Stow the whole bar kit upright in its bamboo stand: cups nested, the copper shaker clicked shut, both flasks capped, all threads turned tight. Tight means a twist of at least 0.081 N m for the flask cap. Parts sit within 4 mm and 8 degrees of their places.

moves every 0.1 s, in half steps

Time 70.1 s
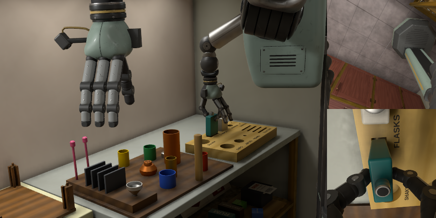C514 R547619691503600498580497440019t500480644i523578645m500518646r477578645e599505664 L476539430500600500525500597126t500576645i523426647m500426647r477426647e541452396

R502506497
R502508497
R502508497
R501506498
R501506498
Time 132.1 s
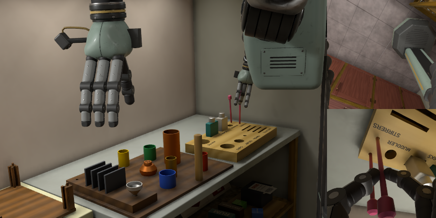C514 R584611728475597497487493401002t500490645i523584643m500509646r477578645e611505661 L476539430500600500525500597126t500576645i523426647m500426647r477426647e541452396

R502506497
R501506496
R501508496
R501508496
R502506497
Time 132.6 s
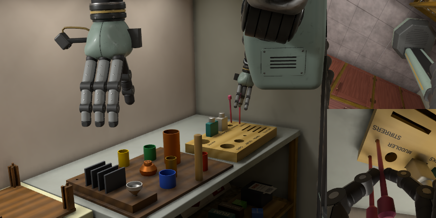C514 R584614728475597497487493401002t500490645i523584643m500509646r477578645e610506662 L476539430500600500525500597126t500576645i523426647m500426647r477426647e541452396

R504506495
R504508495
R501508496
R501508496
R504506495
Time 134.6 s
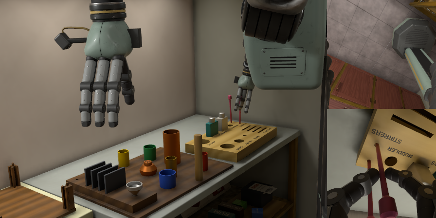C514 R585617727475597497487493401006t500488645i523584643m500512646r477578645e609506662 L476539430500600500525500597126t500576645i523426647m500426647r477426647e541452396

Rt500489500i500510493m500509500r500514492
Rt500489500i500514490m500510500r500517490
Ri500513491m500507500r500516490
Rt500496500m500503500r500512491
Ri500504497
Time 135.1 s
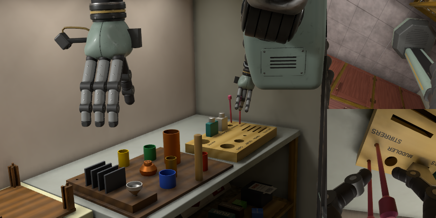C514 R584617727475597497487493401026t500477645i523596635m500521646r477598633e609507662 L476539430500600500525500597126t500576645i523426647m500426647r477426647e541452396

Ri500504496r500504496
Ri500504496r500504496
Rr500504496
Ri500508493
hold
R502488497t500496500i500507494m500504500
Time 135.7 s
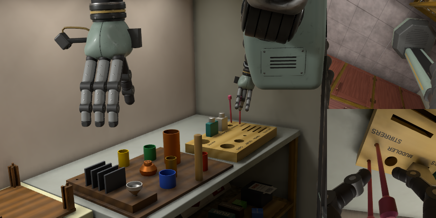C514 R584617727475597497487493401027t500477645i523602630m500522646r477599633e609507662 L476539430500600500525500597126t500576645i523426647m500426647r477426647e541452396

R502468497t500494500i500502498m500506500
R501444498t500494500m500506500
R501418498
R501400496
R493394492
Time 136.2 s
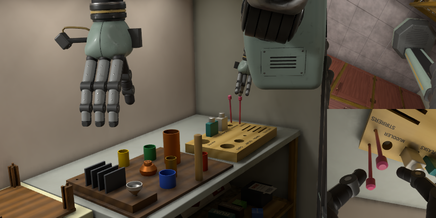C514 R584597727475597497486494401039t500471645i523603629m500528646r477599633e615500659 L476539430500600500525500597126t500576645i523426647m500426647r477426647e541452396

R474412482498498499500
R440446463498498496500
R416476448498498496500
R412492440498498496500e500508500
R415496433495496496500e502512501
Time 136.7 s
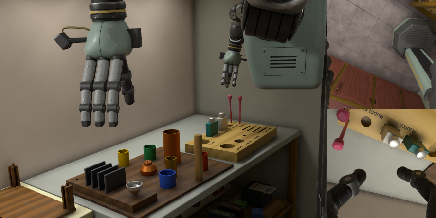C514 R565587716478598495488493401040t500470645i523603629m500528646r477599633e618497658 L476539430500600500525500597126t500576645i523426647m500426647r477426647e541452396

R420498427496496499500
R428500420494496498500
R433498414494496498500
R441500410494496498500
R448500405496496499500
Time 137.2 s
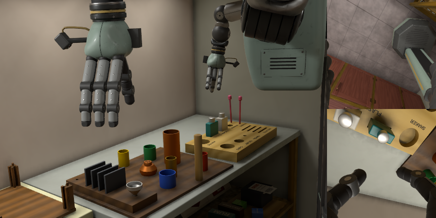C514 R547588693481598490491488401040t500470645i523603629m500528646r477599633e618498658 L476539430500600500525500597126t500576645i523426647m500426647r477426647e542452396

R453502401496494499500
R460502399494494498500
R466504399494496498500e492512504
R470504397494496498500
R472504396495494496500
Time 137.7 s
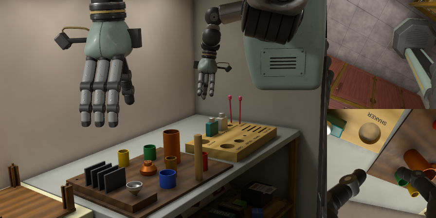C514 R536589665484598485496484401040t500470645i523603629m500528646r477599633e617499659 L476539430500600500525500597126t500576645i523426647m500426647r477426647e541452396

R477506395497494495500
R477506395497494495500
R479506394498494493500
R482508394499494492500
R482510394502496491500
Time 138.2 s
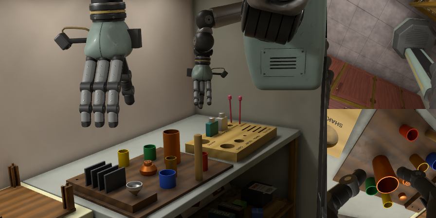C514 R530592636491598484500484401040t500470645i523603629m500528646r477599633e607502662 L476539430500600500525500597126t500576645i523426647m500426647r477426647e541452396

R483510392506496487500
R483510392508496481500
R484508401508496481500e357530509
R488506419508498483500e370500499
R492504440508498486500e385486490
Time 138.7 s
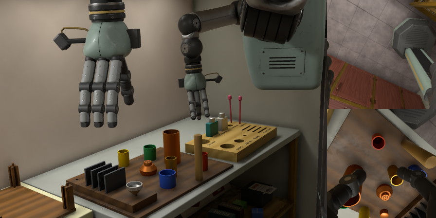C514 R526594610507599491501491400040t500470645i523603629m500528646r477599633e574509666 L476540430500600500525500597126t500576645i523426647m500426647r477426647e541452396

R496506443506498487500e396488483
R495506432506498487500e382484472
R492510414507498485500e356474452
R491514419506498487500e370472445
R493518438503498492500e408474452
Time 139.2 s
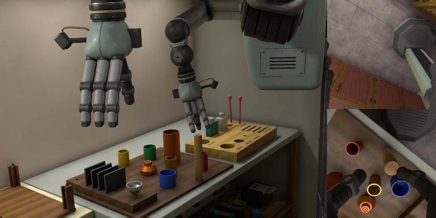C514 R523597591520598498502497400040t500470645i523603629m500528646r477599633e541503656 L476539430500600500525500597126t500576645i523426647m500426647r477426647e542452396

R499514463500500497500e452486470
hold
R504500501
hold
hold
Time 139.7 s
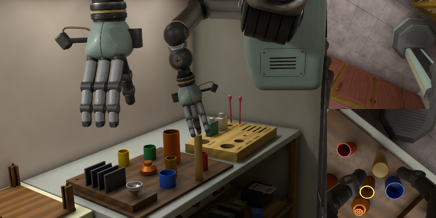C514 R523599588520598497502497400040t500470645i523603629m500528646r477599633e535502652 L476539430499600500525500597126t500576645i523426647m500426647r477426647e542452396

hold
hold
R502500501
hold
hold
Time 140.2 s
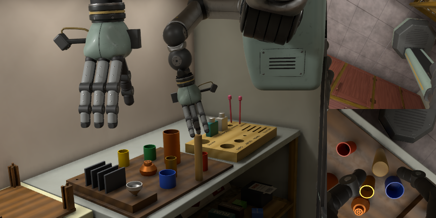C514 R523599588521598497502497400040t500470645i523603629m500528646r477599633e535502652 L476540430500600500525500597126t500576645i523426647m500426647r477426647e542452396

R503498502
hold
R502502501
R502516501e492498494
R502532501e485498490 Le494498501
